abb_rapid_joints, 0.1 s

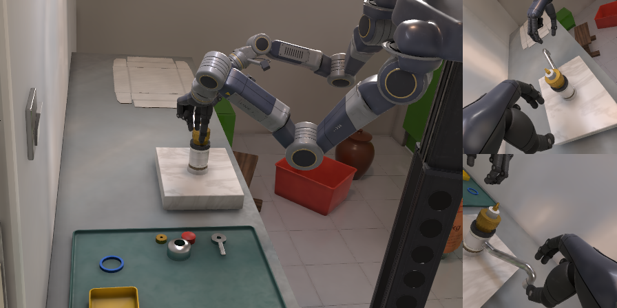R joints 70 46 -78 94 71 -49 -30, 548 -209 201, 27 21 -94, 74 57 34, 46, tips 15 17 124, 24 77 125, 7 77 125, -10 40 66, -21 39 60. L joints -19 43 25 84 17 -108 -59, 531 84 231, -1 1 -100, -43 90 1, 53, tips 15 -13 124, 24 -81 125, 6 -81 125, -10 -40 66, -21 -39 60. Torso joints 694. Base. Camera 375 1434 884, 4 -89 -46, -99 -11 11
T_ROB_R: MoveAbsJ [69.6,46.3,-78.0,94.1,71.3,-49.2,-29.9], vmax, fine, tool0;
T_ROB_R: g_MoveTo 45.6;
T_ROB_R: Set_thumb [15.1,16.6,124.0];
T_ROB_R: Set_index [23.6,77.0,125.2];
T_ROB_R: Set_middle [6.5,77.3,125.3];
T_ROB_R: Set_ring [-9.8,40.4,66.1];
T_ROB_R: Set_little [-21.1,39.0,59.7];
T_ROB_L: MoveAbsJ [-19.3,42.7,25.4,84.5,17.2,-107.9,-58.9], vmax, fine, tool0;
T_ROB_L: g_MoveTo 53.3;
T_ROB_L: Set_thumb [14.8,-12.7,124.3];
T_ROB_L: Set_index [23.7,-81.1,125.3];
T_ROB_L: Set_middle [6.4,-81.1,125.4];
T_ROB_L: Set_ring [-10.4,-40.0,66.2];
T_ROB_L: Set_little [-21.1,-38.8,59.5];
Set_torso [694.3];
Set_base [0.0,0.0,0.0];

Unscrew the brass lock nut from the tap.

T_ROB_R: MoveAbsJ [69.7,46.3,-78.0,94.1,71.4,-49.3,-29.9], vmax, fine, tool0;
T_ROB_R: g_MoveTo 45.8;
T_ROB_R: Set_thumb [15.1,15.7,124.4];
T_ROB_R: Set_index [23.3,77.1,125.3];
T_ROB_R: Set_middle [6.5,77.1,125.3];
T_ROB_R: Set_ring [-9.9,40.5,66.6];
T_ROB_R: Set_little [-20.8,38.7,60.2];
T_ROB_L: MoveAbsJ [-20.5,50.5,20.5,72.5,22.0,-111.5,-67.9], vmax, fine, tool0;
T_ROB_L: g_MoveTo 53.7;
T_ROB_L: Set_thumb [14.9,-12.5,123.7];
T_ROB_L: Set_index [24.4,-81.3,125.5];
T_ROB_L: Set_middle [6.4,-81.8,125.6];
T_ROB_L: Set_ring [-10.8,-40.1,66.1];
T_ROB_L: Set_little [-20.7,-38.8,59.6];
Set_base [0.0,-0.1,0.0];
